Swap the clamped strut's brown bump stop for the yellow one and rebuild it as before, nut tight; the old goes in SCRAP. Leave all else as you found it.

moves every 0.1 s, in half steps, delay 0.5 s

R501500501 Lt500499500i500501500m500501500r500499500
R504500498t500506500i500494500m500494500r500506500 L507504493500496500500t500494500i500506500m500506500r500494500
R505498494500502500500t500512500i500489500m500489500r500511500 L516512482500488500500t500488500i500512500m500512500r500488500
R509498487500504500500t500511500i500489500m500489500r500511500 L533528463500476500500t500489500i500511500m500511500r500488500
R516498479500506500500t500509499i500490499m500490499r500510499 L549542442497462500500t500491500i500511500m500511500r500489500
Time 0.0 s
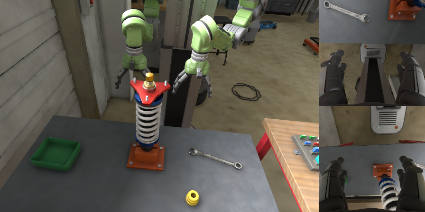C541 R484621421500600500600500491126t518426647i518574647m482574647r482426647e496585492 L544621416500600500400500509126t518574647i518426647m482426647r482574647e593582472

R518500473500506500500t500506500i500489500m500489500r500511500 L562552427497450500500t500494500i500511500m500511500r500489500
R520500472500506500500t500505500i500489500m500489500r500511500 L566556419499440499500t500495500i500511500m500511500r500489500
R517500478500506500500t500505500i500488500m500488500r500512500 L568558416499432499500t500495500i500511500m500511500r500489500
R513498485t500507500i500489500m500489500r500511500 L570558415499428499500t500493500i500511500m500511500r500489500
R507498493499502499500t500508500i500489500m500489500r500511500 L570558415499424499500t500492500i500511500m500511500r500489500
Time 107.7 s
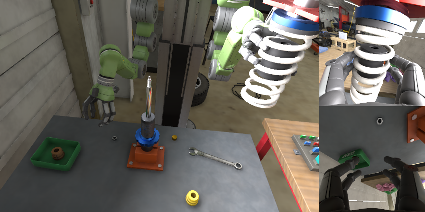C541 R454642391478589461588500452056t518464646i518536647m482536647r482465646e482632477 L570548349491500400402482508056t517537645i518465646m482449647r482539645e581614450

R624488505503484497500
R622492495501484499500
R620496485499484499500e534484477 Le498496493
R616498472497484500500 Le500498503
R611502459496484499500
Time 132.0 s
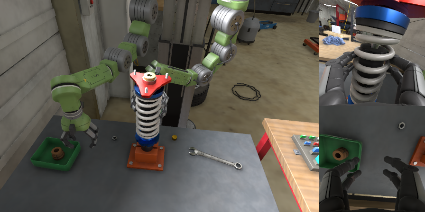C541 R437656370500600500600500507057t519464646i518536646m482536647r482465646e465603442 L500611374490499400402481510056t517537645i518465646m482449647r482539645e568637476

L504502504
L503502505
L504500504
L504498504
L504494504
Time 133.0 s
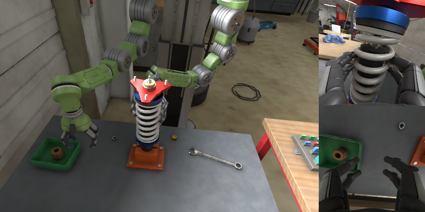C541 R437656370500600500600500507057t519464646i518536646m482536647r482465646e465603442 L500617375490498400402481510056t517537645i518465646m482449647r482539645e569639477

L504492504
hold
hold
hold
hold
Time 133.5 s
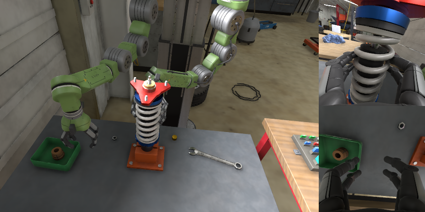C541 R437656370500600500600500507057t519464646i518536646m482536647r482465646e465603442 L500618374490498400402481510056t517537645i518465646m482449647r482539645e569639477

hold
L503498505t501483497i500529492m500535496r500468493
L503500505t500501500i500501500m500500501r500499500
Li500499500m500499500r500501500
L503500503t500501500i500499500m500499500r500501500
L503500503t501502500i500499500m500499500r500501500
Lt501503500i500498500m500499500r500501500
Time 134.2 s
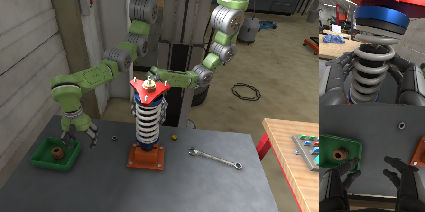C541 R437656370500600500600500507057t519464646i518536646m482536647r482465646e465603442 L500618375490498400402481510056t517537645i518465646m482449647r482540645e569639477

Lt501512501i500486500m500493500r500508501
Lt502520500i500477499m500486499r500515500
Lt502526499i500472498m500484499r500518500
Lt503522498i500486499m500491500r500511500
Lt501506500i500497500m500499500r500504500
Lt500495501i500503501m500504500
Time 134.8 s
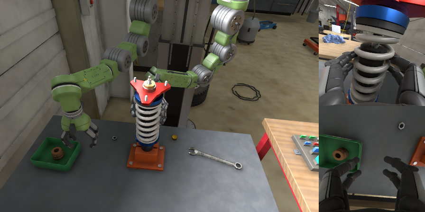C541 R437656371500600500600500507057t519464646i518536646m482536647r482465646e465603442 L500618375490498400402481510066t517542646i518459647m482443647r482545646e569639477

Lt499492502i500503501m500505500
L503500503m500505500
L504500514m500504500
L505498528m500504500
L506498548m500504500
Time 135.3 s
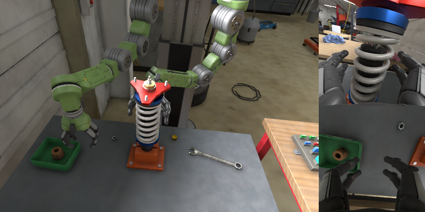C541 R437656371500600500600500507057t519464646i518536646m482536647r482465646e465603442 L500618375490498400402481510114t519567645i518437646m482430646r482561646e569639477

L507496565
L509498575
L509498572
L506500556
L505498537
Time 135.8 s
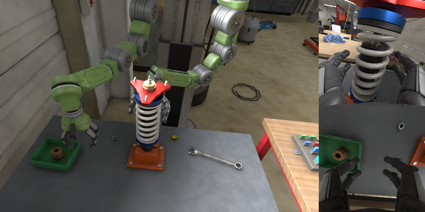C541 R437656371500600500600500507057t519464646i518536646m482536647r482465646e465603442 L500618380490498400402481510105t518560647i518440647m482438646r482560646e571640479

L503498518
hold
hold
L503498503
Rt500502500i500497500m500497500r500502500 L504500504t500498500i500503500m500503500r500496500
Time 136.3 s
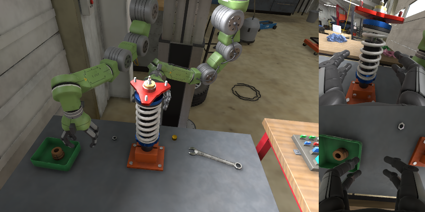C541 R437656371500600500600500507057t519464646i518536646m482536647r482465646e465603442 L501619395490498401402481510105t518560647i518440647m482440646r482560646e577640484

Rt500508500i500492500m500492500r500508500 L514508505507496498500t500493500i500508500m500509500r500491500
Rt500512500i500488500m500488500r500512500 L527520505515490498500t500489500i500512500m500512500r500487500
Rt500511500i500489500m500489500r500511500 L547538510530480497500i500512500m500512500r500487500
Rt500503499i500494499m500494499r500505499 L563554513542472497500t500494500i500512500m500512500r500487500
Rt500501500i500499500m500499500r500501500 L572558513552464498500t500496500i500512500m500512500r500487500
Rt500502500i500497500m500497500r500503500 L570558511558458501500t500495500i500512500m500512500r500488500
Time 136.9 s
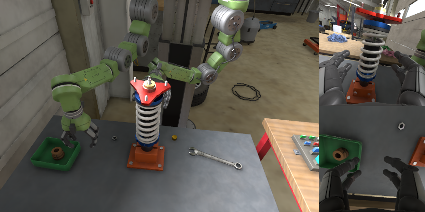C541 R437656371500600500600500507054t519465646i518535647m482535647r482465646e465603442 L502619396491498400402481510102t518559647i518441647m482441646r482558646e578640484

Rt500508498i500489497m500489497r500510497 L566554507563454507500t500493500i500512500m500512500r500488500
Rt500502500i500498500m500499500r500501500 L561550503563454513500t500491500i500512500m500512500r500488500
Rt500503500i500494499m500494499r500505499 L558544501562454517500t500490500i500511500m500511500r500494500
Rt500497502i500505502m500505502r500496502 L557542499558454522500t500488500i500505500m500505500r500495500
L553538494554454529500t500488500i500504500m500504500r500497500
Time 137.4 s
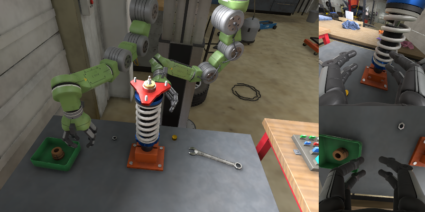C541 R437656371500600500600500507033t519475646i518524646m482524646r482476646e465603442 L515630398509526404402484486075t518548647i518457647m482458646r482541646e577638484

L555536490552454535500t500496499i500507499m500507499r500493499
Rm500502500 L554532481548456540500t500484495i500526491m500526491r500474491
Rr500499500 L554530475542456543500t500498500i500502500m500501500r500499500
L551524470537456546500t500486497i500513496m500512496r500487496
L547516464531458543500t500504502i500487504m500486504r500513504
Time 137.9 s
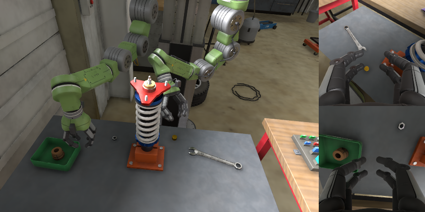C541 R437656371500600500600500507023t519480646i518518646m482518646r482481645e465603442 L531644400534573440418493444045t518534647i518473647m482474646r482527646e568630476

L536510468521468534500
L524506476511478523500i500488503
L511502488504488511500m500495501
hold
hold
